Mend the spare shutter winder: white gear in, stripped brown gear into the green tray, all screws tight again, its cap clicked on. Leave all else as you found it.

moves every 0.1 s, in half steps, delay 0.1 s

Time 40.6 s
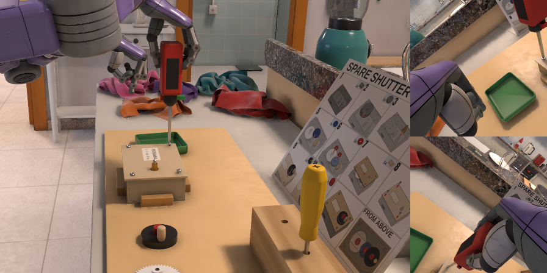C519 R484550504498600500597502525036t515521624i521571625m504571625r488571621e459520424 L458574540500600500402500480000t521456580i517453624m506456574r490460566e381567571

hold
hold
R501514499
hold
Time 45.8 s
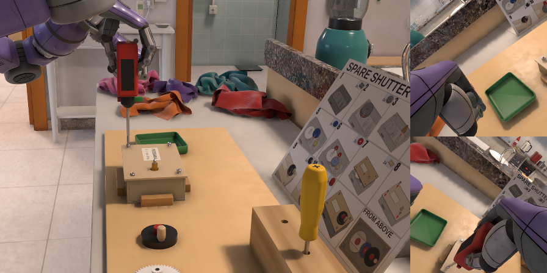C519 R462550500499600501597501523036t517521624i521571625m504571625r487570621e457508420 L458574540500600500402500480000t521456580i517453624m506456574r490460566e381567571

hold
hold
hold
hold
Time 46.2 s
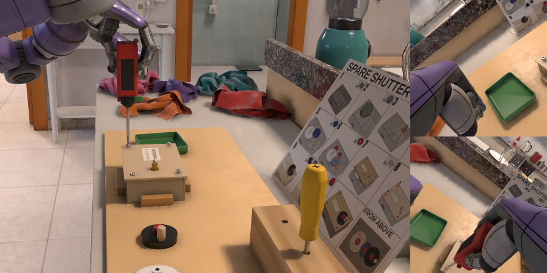C519 R462550500499600501597501523036t517521624i521571625m504571625r487570621e457508420 L458574540500600500402500480000t521456580i517453624m506456574r490460566e381567571

hold
hold
hold
Rt502543482r501494499
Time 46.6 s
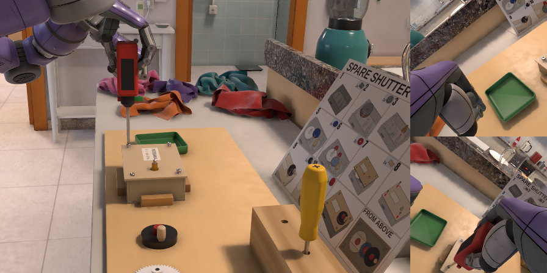C519 R462550500499600501597501523036t517521624i521571625m504571625r487570621e457508420 L458574540500600500402500480000t521456580i517453624m506456574r490460566e381567571

hold
hold
R499514499
hold
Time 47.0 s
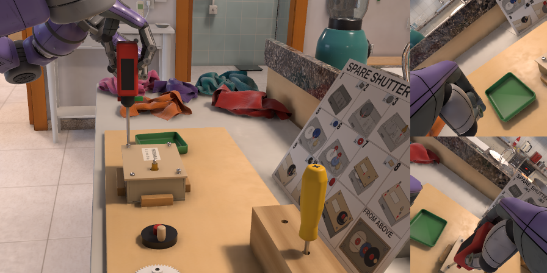C519 R462550500499600501597501523036t516521624i521571625m504571625r488570621e457508420 L458574540500600500402500480000t521456580i517453624m506456574r490460566e381567571

R500514500
Rt501542483
hold
hold
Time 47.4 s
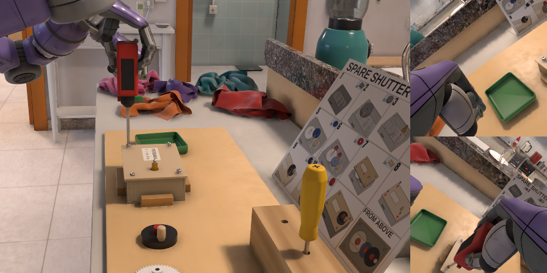C519 R462550500499600501597501523036t516521624i521571625m504571625r488570621e457508420 L458574540500600500402500480000t521456580i517453624m506456574r490460566e381567571

hold
hold
hold
hold
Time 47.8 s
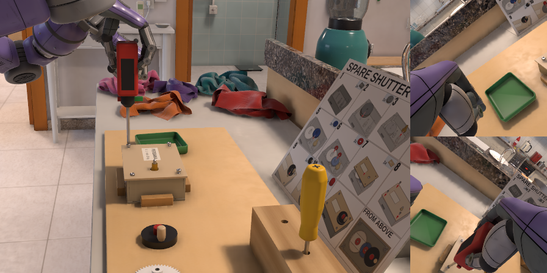C519 R462550500499600501597501523036t516521624i521571625m504571625r488570621e457508420 L458574540500600500402500480000t521456580i517453624m506456574r490460566e381567571

hold
hold
hold
R499500499
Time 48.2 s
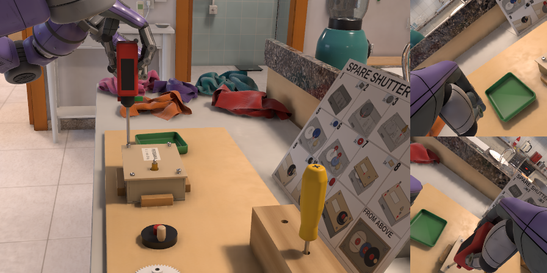C519 R462550500499600501597501523036t516521624i521571625m504571625r488570621e457508420 L458574540500600500402500480000t521456580i517453624m506456574r490460566e381567571

R499488496
R504474483
R507464464
R510472437
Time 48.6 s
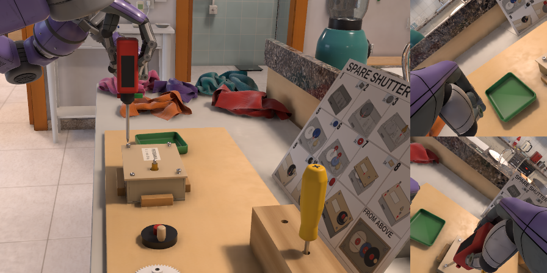C519 R462547497498600500597502523036t516521624i521572625m504571625r488571622e457507419 L458574540500600500402500480000t521456580i517453624m506456574r490460566e381567571

R514488417
R517498406
R519500405501500501500
R517498406t501542483m500487495r500493498
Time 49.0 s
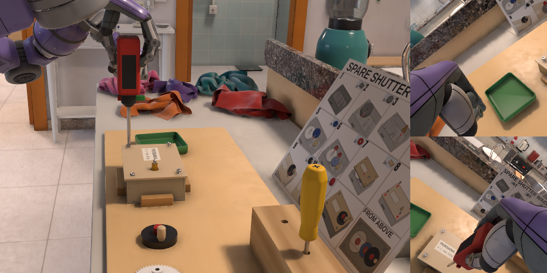C519 R466545480498600501597501523036t516521624i521572625m504571625r488571622e457507403 L458574540500600500402500480000t521456580i517453624m506456574r490460566e381567571

R516500410
R510512437
R506522468
R503516489
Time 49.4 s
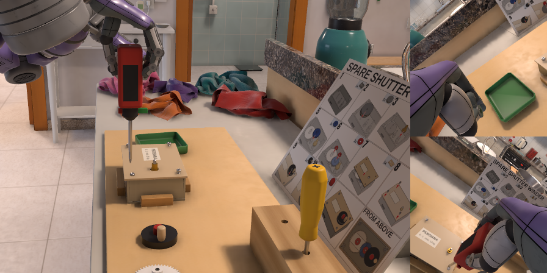C519 R469547464498600502597502523036t515521624i520571625m503571625r487571622e455511384 L458574540500600500402500480000t521456580i517453624m506456574r490460566e381567571

hold
hold
R501502499
R504504496
R504506496
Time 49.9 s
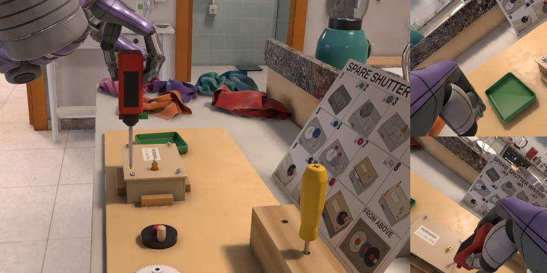C519 R469549463498600501597502523036t515521624i520571625m503571625r487571622e455513382 L458574540500600500402500480000t521456580i517453624m506456574r490460566e381567571

R501506499
R500508500
R500512500
R500514500
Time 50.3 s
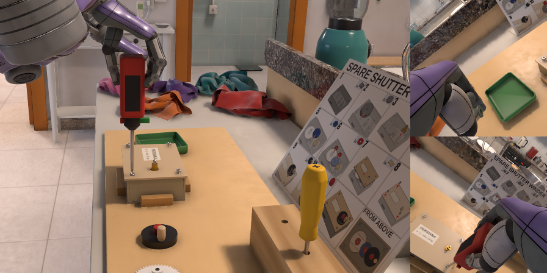C519 R470550463498600501597502523036t515521624i520571625m503571625r487571622e455514382 L458574540500600500402500480000t521456580i517453624m506456574r490460566e381567571

R499512501
R499512499
R499512499
hold
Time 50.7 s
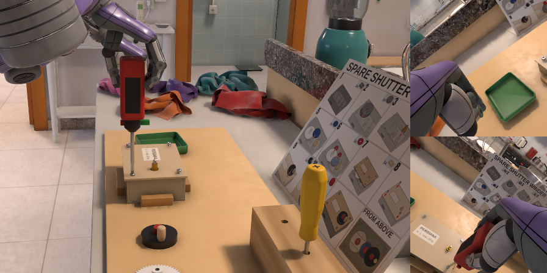C519 R470551463498600501597501523036t515521624i520571625m503571624r487571622e455515382 L458574540500600500402500480000t521456580i517453624m506456574r490460566e381567571

hold
hold
hold
hold
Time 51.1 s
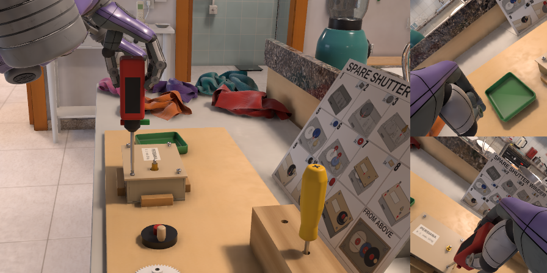C519 R470551463498600502597501523036t515521624i520571625m503571624r487571622e455515382 L458574540500600500402500480000t521456580i517453624m506456574r490460566e381567571

hold
hold
hold
hold
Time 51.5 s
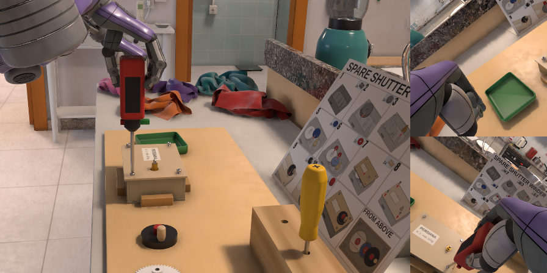C519 R470551463498600502597501523036t515521624i520571625m503571624r487571622e455514382 L458574540500600500402500480000t521456580i517453624m506456574r490460566e381567571

Rt500542483r501493498
hold
hold
hold
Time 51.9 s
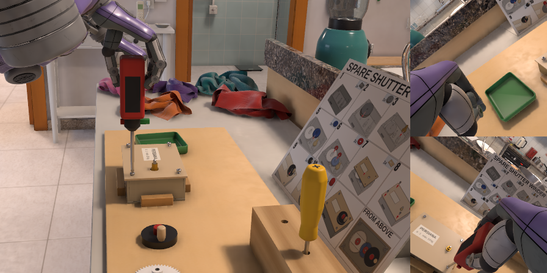C519 R470550463499600502597501523036t515521624i520571625m503571624r488571621e455514382 L458574540500600500402500480000t521456580i517453624m506456574r490460566e381567571

hold
hold
hold
hold
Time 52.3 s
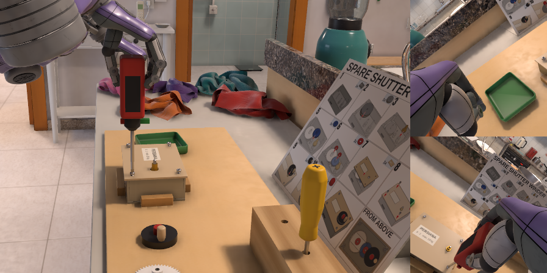C519 R470550463499600502597501523036t515521624i520571625m503571624r488571621e455514382 L458574540500600500402500480000t521456580i517453624m506456574r490460566e381567571

hold
hold
R499516499
Rt505543483m501488497r500494499
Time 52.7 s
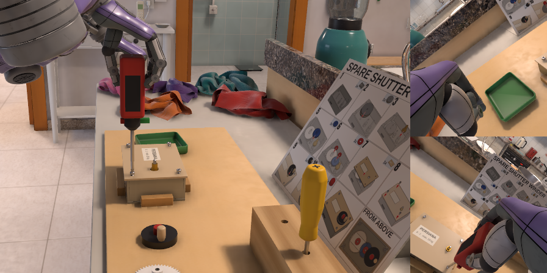C519 R470550463499600502597501523036t515521624i520571625m503571624r488571621e455514382 L458574540500600500402500480000t521456580i517453624m506456574r490460566e381567571

hold
hold
hold
hold
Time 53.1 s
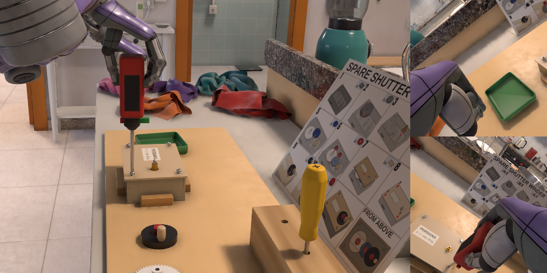C519 R470550463499600502597501523036t518521624i520572625m504571625r487570621e455514382 L458574540500600500402500480000t521456580i517453624m506456574r490460566e381567571

Rt501542482
hold
hold
hold
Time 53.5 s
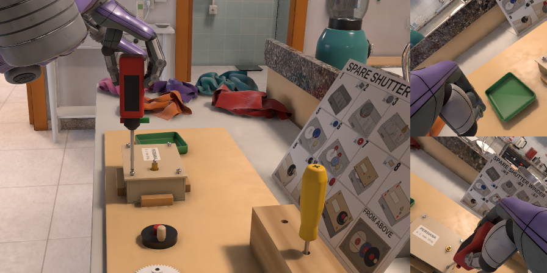C519 R470550463499600502597501523035t518521624i520572625m504571625r487570621e455514382 L458574540500600500402500480000t521456580i517453624m506456574r490460566e381567571

Rt500542482
R501516499499500501500
hold
R499516499
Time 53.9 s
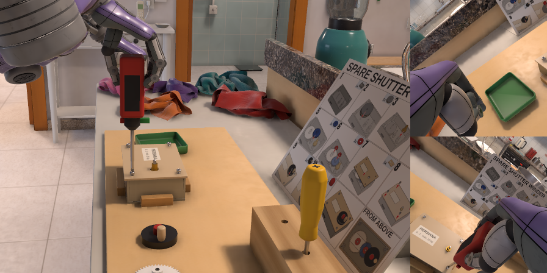C519 R470550463499600502597501523035t517521624i520572625m504571625r487570621e455514382 L458574540500600500402500480000t521456580i517453624m506456574r490460566e381567571

R499514499t500542483m501488496r501494499
hold
hold
hold
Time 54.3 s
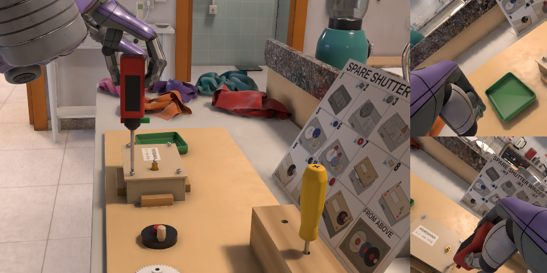C519 R470550463499600501597501523036t517521624i520572625m504571625r488570622e455514382 L458574540500600500402500480000t521456580i517453624m506456574r490460566e381567571

hold
hold
Rt499542483
hold
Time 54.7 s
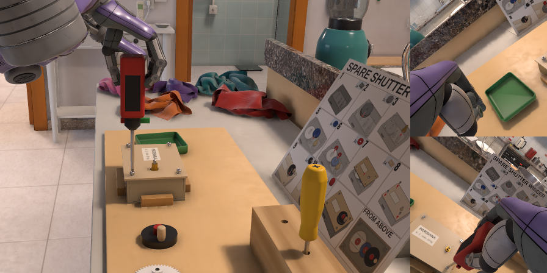C519 R470550463499600501597501523036t517521624i520572625m504571625r488570622e455514382 L458574540500600500402500480000t521456580i517453624m506456574r490460566e381567571

hold
hold
R499512499
R499510499
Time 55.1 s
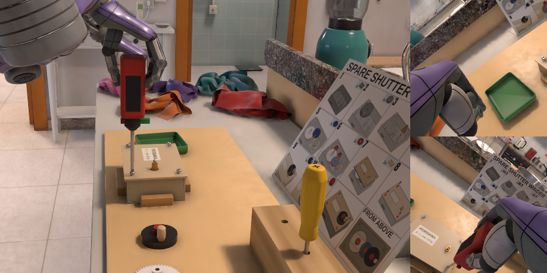C519 R470550463499600501597501523036t516521624i521572625m504571625r488571622e455514382 L458574540500600500402500480000t521456580i517453624m506456574r490460566e381567571

R499498499
R503482497
R520468487
R541464471m500487496r501492497
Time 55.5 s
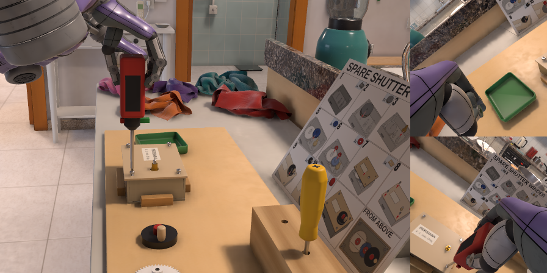C519 R470549462498600501597502523036t515521624i521572625m504572625r488571622e455514382 L458574540500600500402500480000t521456580i517453624m506456574r490460566e381567571

R563474454
R579484444
R584490440e482510459
R582492442499498499500r500493498e483510464
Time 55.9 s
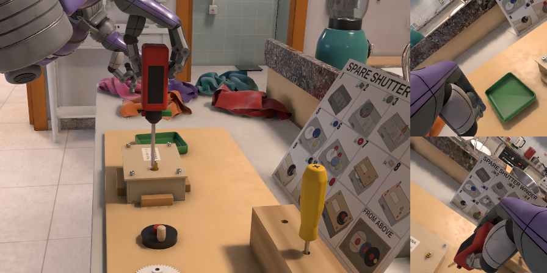C519 R482544454498600501597502523036t515521624i521572625m504572625r488571622e452515375 L458574540500600500402500480000t521456580i517453624m506456574r490460566e381567571

R584490440e486510470
R582492442
R585492442
R586492441
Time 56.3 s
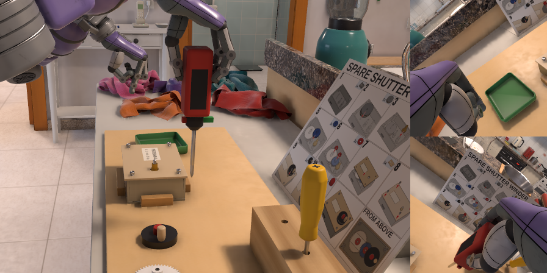C519 R500542442498600501597502524036t514521624i521572625m504572625r488572622e449517369 L458574540501600500402500480000t521456580i517453624m506456574r490460566e381567571

R582492442
R582490442
R576492444
R566496448
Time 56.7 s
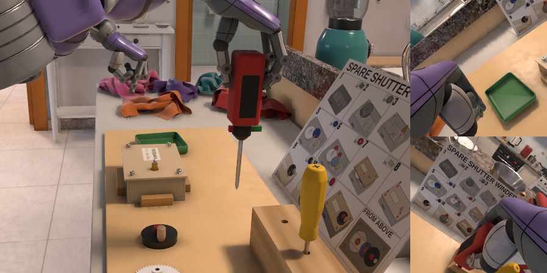C519 R518541429498600501597502524036t514521624i521571625m504572625r488572622e450518369 L458574540500600500402500480000t521456580i517453624m506456574r490460566e381567571

R556500449
R543504455
R527514470
R513524485499500499500
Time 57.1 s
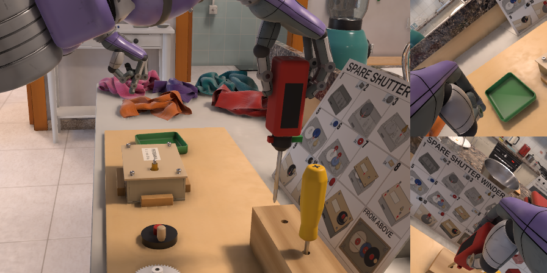C519 R531541418498600501597502524036t514521624i521571625m504572625r488572622e451519371 L458574540500600500402500480000t521456580i517453624m506456574r490460566e381567571

R506518495t503542483
hold
hold
hold
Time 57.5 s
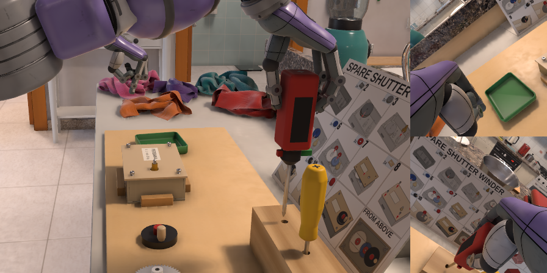C519 R533545416499600500597501524036t514521624i521572625m504572625r488572622e451521370 L458574540500600500402500480000t521456580i517453624m506456574r490460566e381567571

hold
R503506503
R504516504
R503520503
R501518501
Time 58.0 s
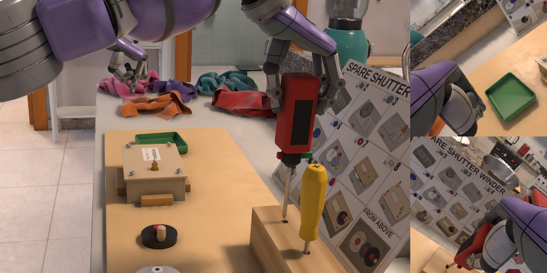C519 R533547417499600500597501524036t514521624i521572625m504572625r488572622e451521371 L458574540500600500402500480000t521456580i517453624m506456574r490460566e381567571

R500516500
R500516500
R500510500
hold
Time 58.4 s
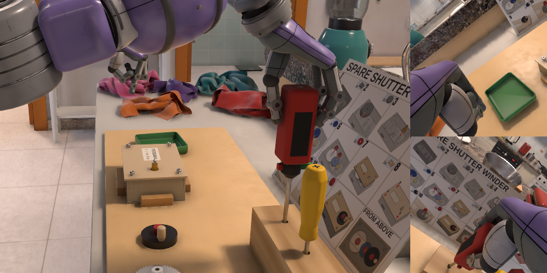C519 R534551417499600500597501524036t514521624i521572625m504572625r488572622e451523370 L458574540500600500402500480000t521456580i517453624m506456574r490460566e381567571

hold
hold
R497518500500500497500t504542484m501486495
R496540498500502497500
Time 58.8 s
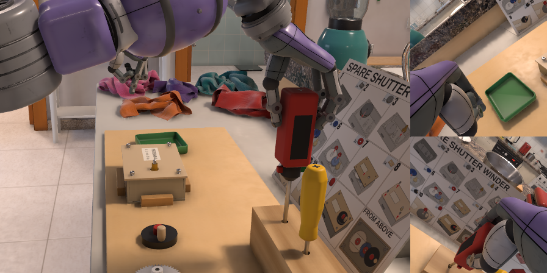C519 R534551417499600500597501524036t514521624i521572625m504572625r488572622e451523370 L458574540500600500402500480000t521456580i517453624m506456574r490460566e381567571

R496550496500504497500
R499540499
R497530500501502499500
R499520501
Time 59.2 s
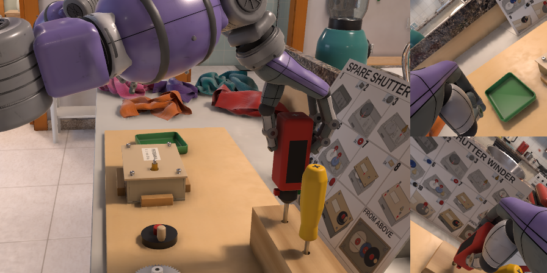C519 R533561416501600501598499522036t515521624i521571625m504571625r488571622e450528367 L458574540500600500402500480000t521456580i517453624m506456574r490460566e381567571

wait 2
R500498500
hold
R500500500t502533489i500482495m500490496r501495499
Rt500512498i500494499m500496499r500498500
Rt500499500i500501500m500501500r500501500
Rt500499500i500501500m500501500r500501500
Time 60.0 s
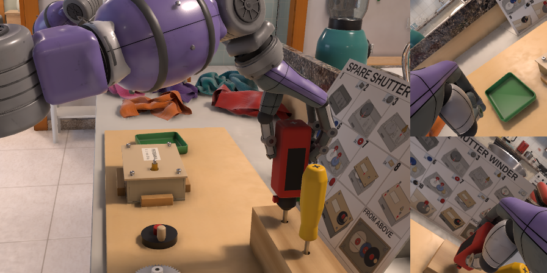C519 R533563417501600501598499522037t515520624i521572625m504572625r488571622e450529366 L458574540500600500402500480000t521456580i517453624m506456574r490460566e381567571

Rt500499500i500502500m500502500r500502500
Rt500499500i500502500m500502500r500503500
Rt500495499i500506500m500506500r500506500
Rt500490499i500511500m500511500r500511500
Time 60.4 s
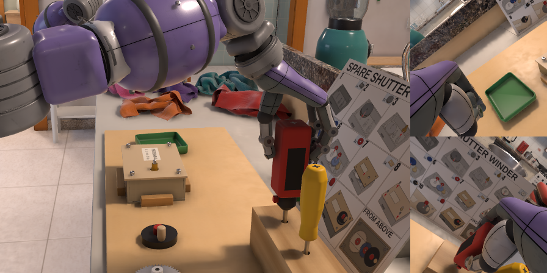C519 R533563417501600501598499522044t515517624i521575625m504575625r488575622e450529366 L458574540500600500402500480000t521456580i517453624m506456574r490460566e381567571

Rt500491500
Rt500495500i500505500
hold
Rr500501500
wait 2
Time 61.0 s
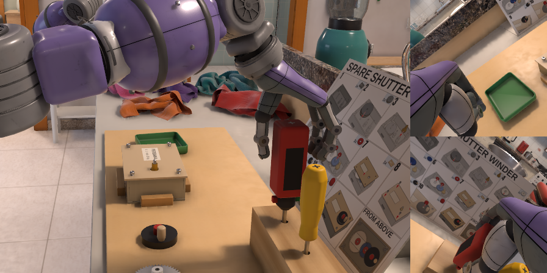C519 R533563417501600501598499522061t515509624i521584625m504585625r488585622e450529366 L458574540500600500402500480000t521456580i517453624m506456574r490460566e381567571

Lt500500503i499495502m500500501
Lt498503519i497472505m499496513r500500505
Lt496523538i499446499m498474534r498491528
Lt496554537i501433487m498436537r497453548
Lt496576509i505444480m499422521r496419535
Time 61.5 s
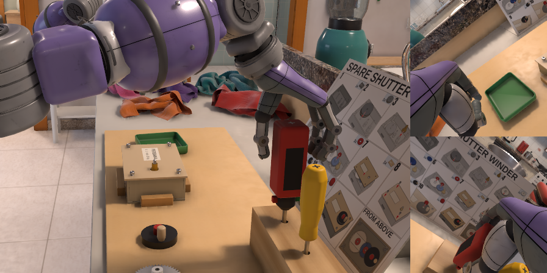C519 R533563417501600501598499522061t515509624i521584625m504585625r488585622e450529366 L458574540500600500402500480020t518465608i515416628m505445599r490458584e381567571

Lt497559493i503469484m500442502r496425513
Lt499532486i504486490m500473494r502455493
Lt499513490m500489495r502485494
Lr502490494
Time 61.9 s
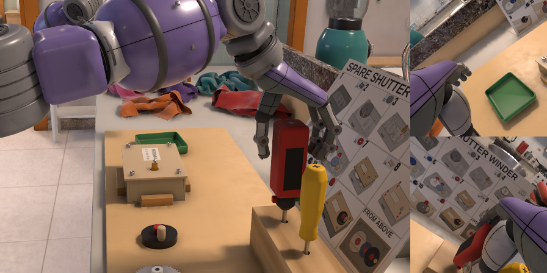C519 R533563417501600501598499522061t515509624i521584625m504585625r488585622e450529366 L458574540500600500402500480096t515533610i520372609m504375611r486377609e381567571

Lt500502497r501493496
R500486500 L505502479t500494505i500505504m500504504r500502503
R500462500 L517504441501500499500t500495505m500504504r500504504
R500436500 L527506414502500496500i500505504m500504504r500505504e569512472
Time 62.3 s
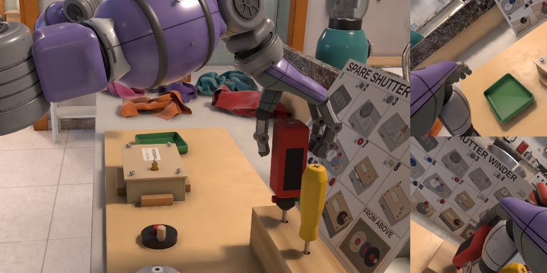C519 R533561417501600501598499522061t515509624i521584625m504585625r488585622e450529366 L459575537500600500402500480096t515534609i521373609m504372610r487372607e382567570

R500414500e505456514 L529506404t500497503i500504504m500504504r500503503e575504470
R480420510 L527506405500500494500t500498501i500501500m500501500e572498467
R446450527 L527506405t500489505i500507503m500504501e571490465
R419482538499502501500 L527508405500502494500t500499500i500501501m500501501e571490460
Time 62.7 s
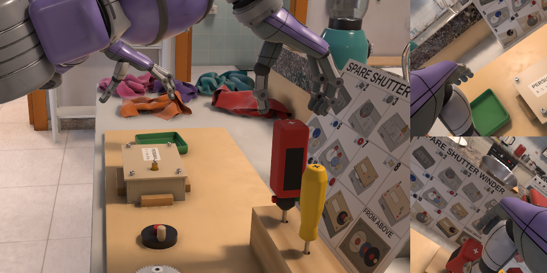C519 R530546418501600501598499522061t515509624i521584625m504585625r488585622e450521368 L465576517504600501402504480096t515529613i521377613m504376614r487376611e398569564

R409498542 L527508405t500494503i500505503m500504502e572490454
R409514542499498501500 L527508405499500496500t501486507i500510505m500506503e571490447
R413532535499492501500 L527506408500500494500t500503499i500499500m500499500e565496438
R418554526500484503500 L527508408t500497501i500502501m500501501e560504429
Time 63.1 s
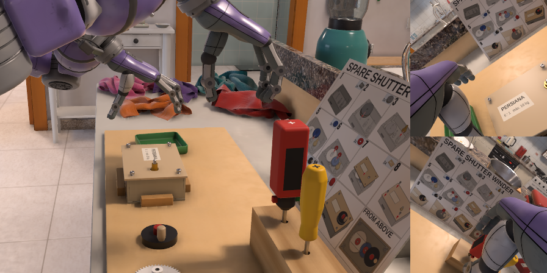C519 R511546427501600500597499522061t515509624i521584625m504585625r488585622e446521362 L471578498507600501402507480096t515518619i521386617m504381616r487377612e413566554

R428568516500478503500 L526510409502500496500t500511494i500492496m500496499e552506426
R430578512501474501500 L522522426e534512442
R432580511501472501500 L512540460500502497500e506520473
R447562507500478503500 L504542486
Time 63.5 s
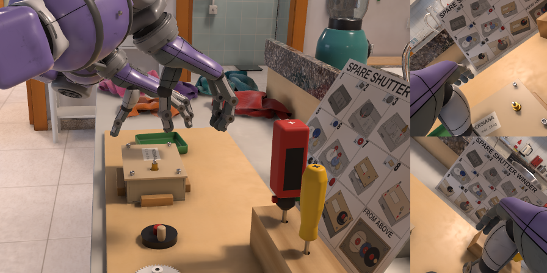C519 R495561430501600500593499538061t515509624i521584625m504585625r488585622e441526355 L477582481509600503402509480096t515527614i521379614m504378615r487377612e424568539

R474530504 L500522497499500499500
R494508503501496501500
hold
R501500499500500500500
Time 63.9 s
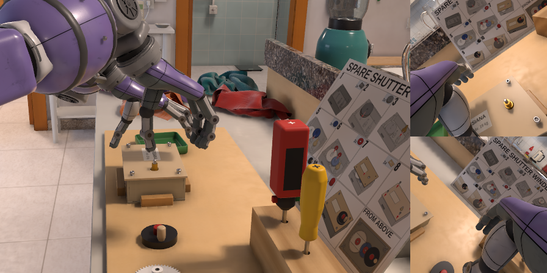C519 R490567431500600500589500545061t515509624i521584625m504585625r488585622e438529351 L477586480510599502402510480096t515528614i521378614m504378615r487377612e423570539

hold
hold
L501520501
L500540503
L500548503
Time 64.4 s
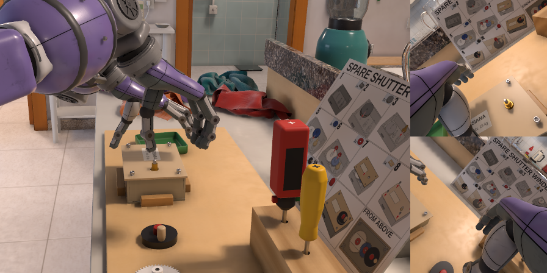C519 R490567431500600500589500545061t515509624i521584625m504585625r488585622e438529351 L477587480510599502402510481096t515528614i521378614m504378615r487377612e422571539

L501542501
L500534500
L500526500
L500514500
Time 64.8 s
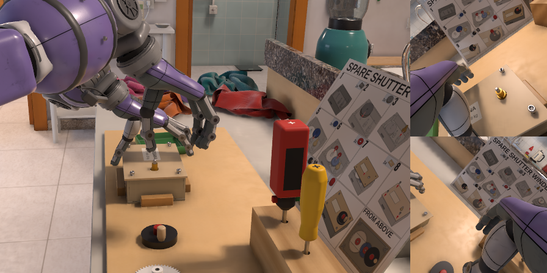C519 R490567431500600500589500545061t515509624i521584625m504585625r488585622e438529351 L477596480510600502402510481096t515528614i521378614m504378615r487377612e419575540

L500506500
hold
hold
Lt500497502i500502502m500503502r500504503
Lt500495503i500504503m500505503r500507504
